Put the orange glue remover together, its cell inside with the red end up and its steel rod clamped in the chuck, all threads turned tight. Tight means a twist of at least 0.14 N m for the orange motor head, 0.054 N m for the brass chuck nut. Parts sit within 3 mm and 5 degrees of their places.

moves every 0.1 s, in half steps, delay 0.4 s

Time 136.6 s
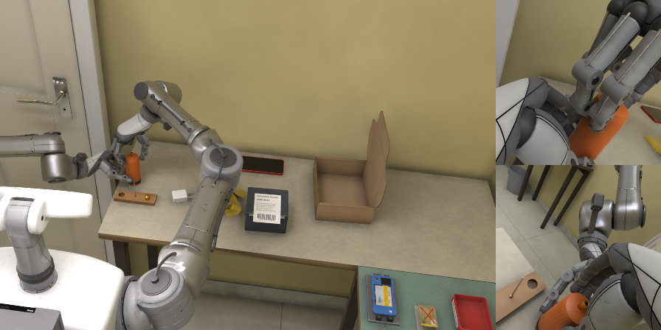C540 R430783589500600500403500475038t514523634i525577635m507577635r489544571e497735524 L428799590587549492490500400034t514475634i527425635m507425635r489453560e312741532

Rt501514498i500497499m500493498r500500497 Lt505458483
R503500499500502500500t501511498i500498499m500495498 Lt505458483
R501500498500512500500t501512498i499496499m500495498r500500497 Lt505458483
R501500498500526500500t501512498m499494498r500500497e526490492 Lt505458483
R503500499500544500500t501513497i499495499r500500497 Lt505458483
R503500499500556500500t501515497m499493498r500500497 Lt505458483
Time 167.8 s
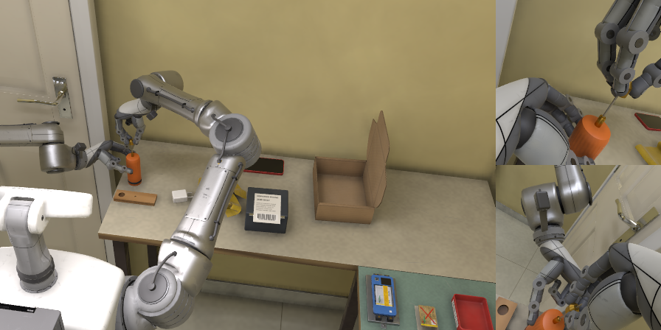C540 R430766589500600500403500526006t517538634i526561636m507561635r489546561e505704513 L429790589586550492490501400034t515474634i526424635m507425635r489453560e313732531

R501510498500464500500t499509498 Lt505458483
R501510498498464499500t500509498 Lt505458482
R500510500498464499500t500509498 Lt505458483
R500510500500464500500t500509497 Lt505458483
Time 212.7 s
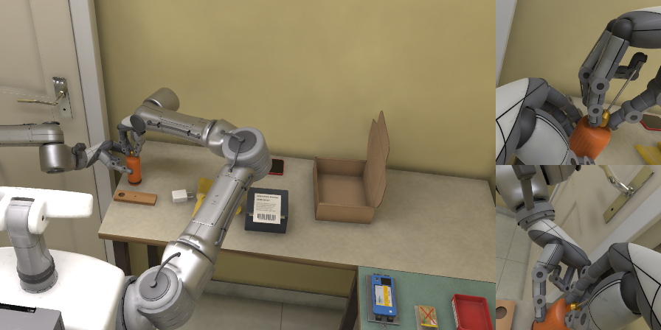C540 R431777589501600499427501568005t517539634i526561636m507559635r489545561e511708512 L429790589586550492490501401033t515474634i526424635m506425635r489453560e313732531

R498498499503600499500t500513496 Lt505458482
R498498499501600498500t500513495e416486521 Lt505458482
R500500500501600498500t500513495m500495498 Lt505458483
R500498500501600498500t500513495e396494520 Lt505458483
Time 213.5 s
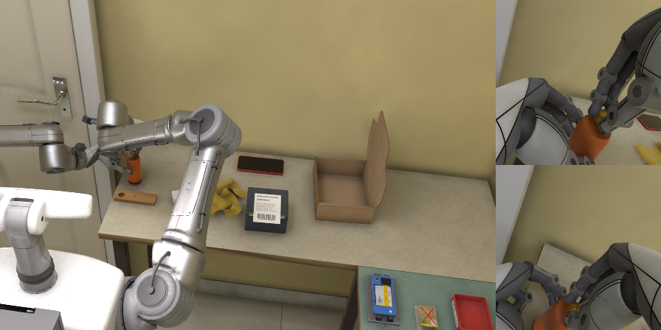C540 R431777589499600500546501589005t517538634i526561636m507559634r489546560e492699515 L429790589586550492490501401033t515474634i526424635m506425635r489453560e313732532

Rt501515495 Lt505458483
Rt500514495 Lt505458482
Rt500511496m499497499 Lt505458482
Rt500511497 L501516498t505458483
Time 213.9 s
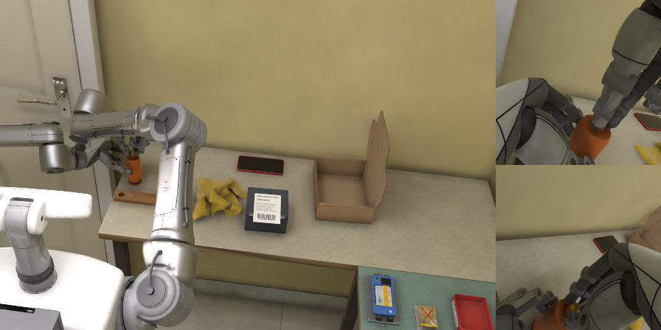C540 R430777589499600500592501540006t516538634i526560636m507559635r489546560e472701519 L429790589586550492490501401033t515474634i526424635m506425635r489453560e313732532

Rt500512497 Lt505458483
Rt500506498i499495498m500498499 Lt505458483
R503500499t500501500i500499500m501500500 Lt505458482
R503500499500492500500t500499500i500501500 Lt505458482
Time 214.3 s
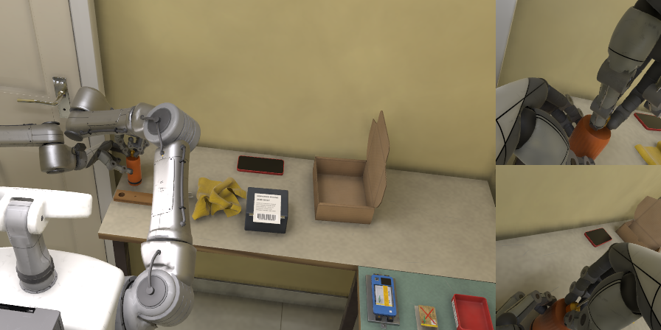C540 R430777589500600500593500535006t517538634i526561636m507559635r489546560e468702519 L429790589586550492490501401033t515474634i526424635m506425635r489453560e313732532

R503500499500476500500m500501500 Lt505458483
R503500499500452500500t500499500i500501500 Lt505458483
R502500501502426501500i500501500m500502500e569484490 Lt505458483
R502500501501408503500t499496499i499504499m500505499 Lt505458483
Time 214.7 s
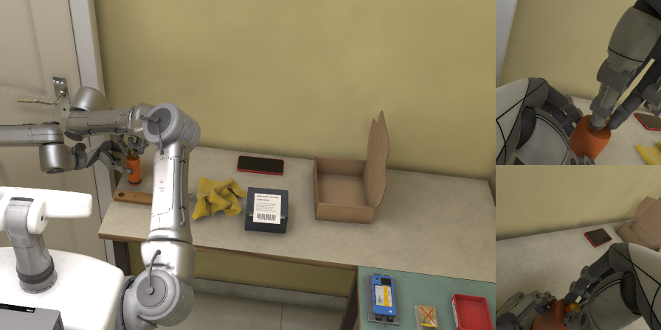C540 R430777589500600500593500537008t516537635i527562636m507560635r489546560e469702519 L429790589586550492490501401033t515474634i526424635m506425635r489453560e313732532

R503498499499402502500t499494499i499507499m500509499r500498505 Lt505458482
R503500499499400502500t499496500i499505500m500508500r500497507e600506484 Lt505458483
R503500499501400503500t500499500i500503500m500504501r500498508 Lt505458483
R503500499501398503500m500500501r500499506e588518481 Lt505458483
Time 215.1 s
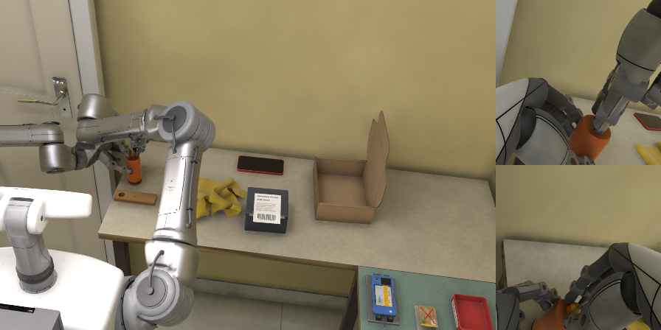C540 R430777589500600500571500570011t516536635i527563636m507562635r489546560e477699518 L429790589586550492490501401033t515474634i526424635m506425635r489453560e313732532

R504500500499400502500r500500504 Lt505458483
R502500501499404502500m500499500 Lt505458482
R502500501501410503500 Lt505458483
R504500502501414503500r500500501 Lt505458483
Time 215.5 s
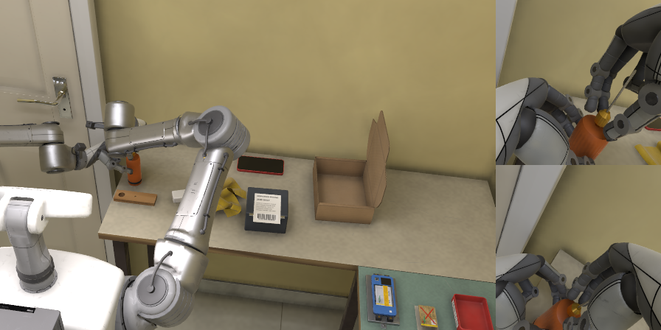C540 R430777589501600500498500600021t515532634i526569635m507570635r489543569e501700513 L429790589586550492490501400033t515474634i526424635m506425635r489453560e313732532

R501498503499416502500i500499500e529580518 Lt505458483
R502500501499414502500e522612530 Lt505458483
R504502500497408501500 Lt505458483
R503500499497404501500 Lt505458482
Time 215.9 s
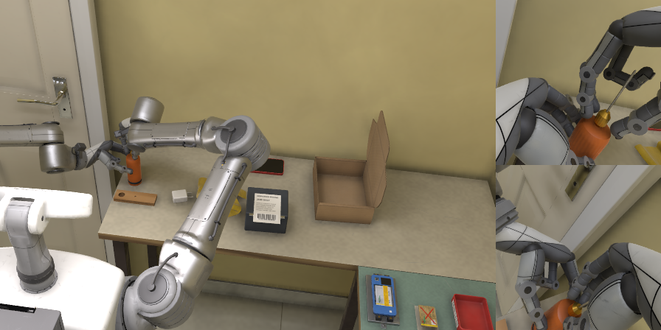C540 R430777589501600500436500577021t516532634i526569635m507569635r489543571e510705511 L429790589586550492490501400033t515474634i526424635m506425635r489453560e313732532

R498500499497402501500 Lt505458482
R498502499497400501500 Lt505458483
R498502499497400501500e366528542 Lt505458483
R501502498498402499500e339502534 Lt505458483
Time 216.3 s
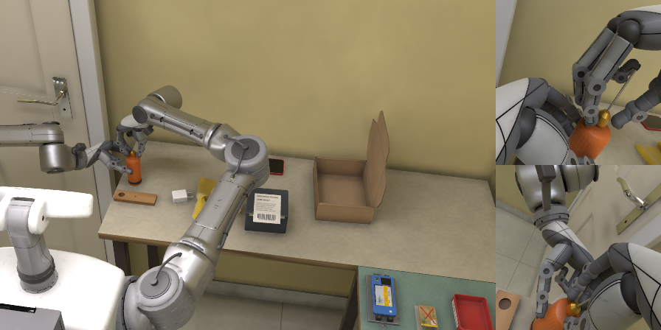C540 R431777589501600501405501531020t516532634i526568635m507569635r489543571e512720516 L429790589586550492490501400033t515474634i526424635m506425635r489453560e313732531

R500500496499428497500 Lt505458482
R498498495499464497500 Lt505458482
R503500495 Lt505458483
R504500495 Lt505458483
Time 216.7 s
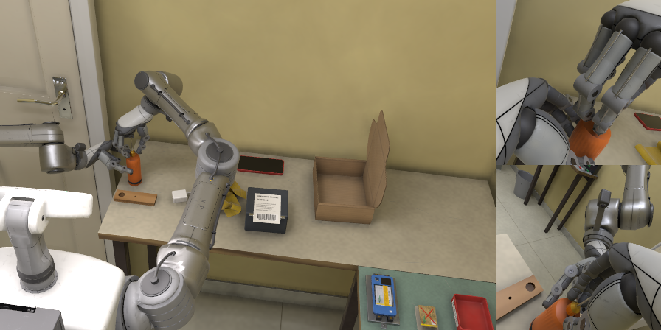C540 R431777590499600501411499454020t516532634i526568635m507569635r489543571e487731526 L429790589586550492490501400033t515474634i526424635m506425635r489453560e313732531

Rt500499500 Lt505458483
Rt500503500i500496500m500496500 Lt505458482
Rt501504500i500495500m500495500 Lt505458483
Ri500495500m500495500 Lt505458483
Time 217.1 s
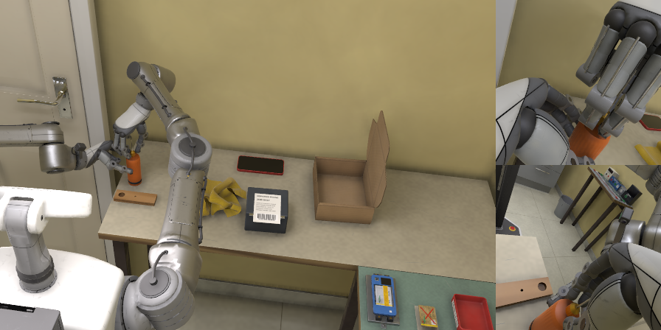C540 R431777589499600500420500440020t516532634i526568635m507569635r489543571e478730527 L429790589586550492490501401033t515474634i526424635m506425635r489453560e313732532

Rt501504500i500495500m500495500 Lt505458483
Ri500495500m500495500 Lt505458483
Rt500499500i500494500m500495500 Lt505458482
Rt500501500i499498500m500499500 Lt505458482
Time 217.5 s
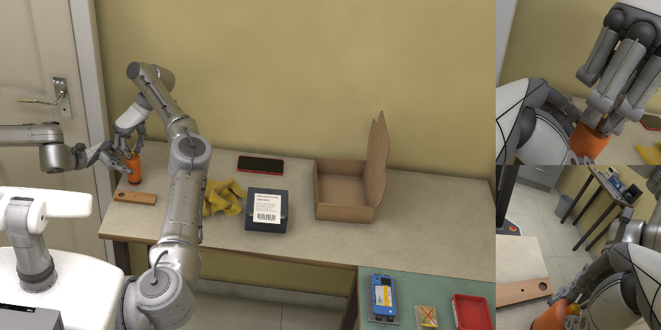C540 R430777589500600500420500440013t516535634i526564635m507565635r489543571e478730527 L429790589586550492490501401033t515474634i526424635m506425635r489453560e313732532

Rt501508498i499497498m500497498r500500499 Lt505458483
Rt502515496i498494497m499495497r500500497 Lt505458483
Rt501515495i498493497m499494496 Lt505458483
R501500498500514500500t501514496r500500497 Lt505458482
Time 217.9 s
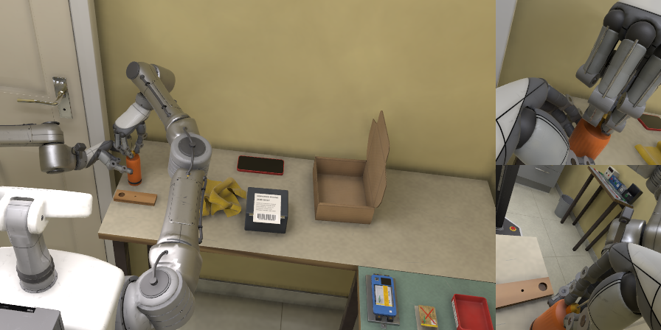C540 R430777589500600500420500440009t516535634i526560636m507561636r489543571e477730527 L429790589586550492490501401033t515474634i526424635m506425635r489453560e313732532

R501500498500536500500t501514495i498492497m500493497r500500497 Lt505458482
R503498497500562500500t501514495m500494498r500500497e600494484 Lt505458483
R503498497499584502500t501514495r500500497 Lt505458483
R502500496501596503500t501515495i498491497m500493497r500501497e618474464 Lt505458483
R501500498501600503500t501516495r500501497 Lt505458482
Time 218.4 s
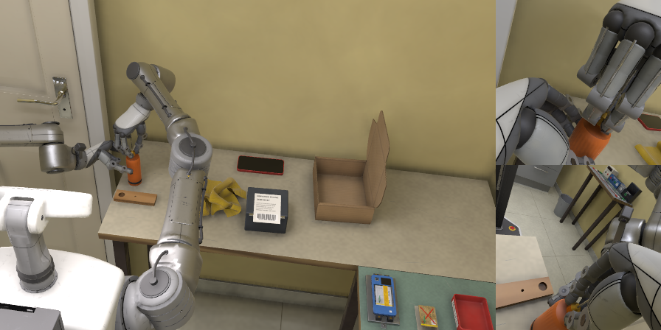C540 R430777589501600500416500446006t516538634i526560635m506560634r489543568e484730526 L429790589586550492490501401033t515474634i526424635m506425635r489453560e313732532

R501498498501598503500t501516495r500501497e570436458 Lt505458482
R501498498501594503500t501516495 Lt505458483
R501500498502590501500t501516495r500501498 Lt505458483
R501500498502586501500t501516495 Lt505458483
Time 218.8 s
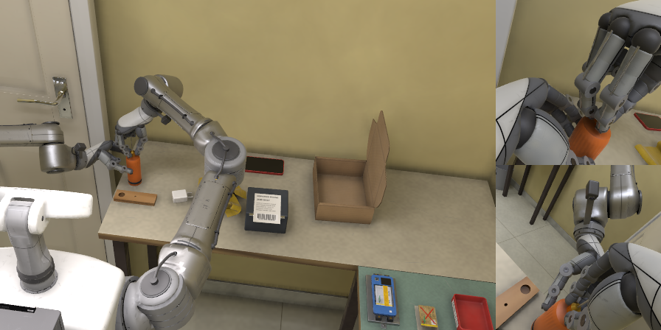C540 R431777589501600500400501504005t517538634i526560635m506560635r489544564e507724519 L429790589586550492490501400033t515474634i526424635m506425635r489453560e313732531

R501500498502586501500t501516495r500502499e484448486 Lt505458483
R501500498502592501500t500516494e480480500 Lt505458483
R501500498500596500500t500515494 Lt505458483
R500500500501600498500t500515495i498490496m499491496 Lt505458482
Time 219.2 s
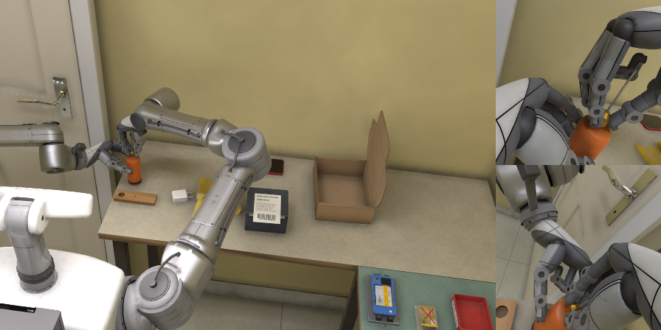C540 R431777589500600499419501559005t517538634i526560636m507560635r489545561e512711513 L429790589586550492490501401033t515474634i526424635m506425635r489453560e313732532

R500500500501594498500t500514495 Lt505458482
R500498500503562497500t500514495 Lt505458483
Rt500515495m500492496 Lt505458483
Rt500515495i497491497 Lt505458483
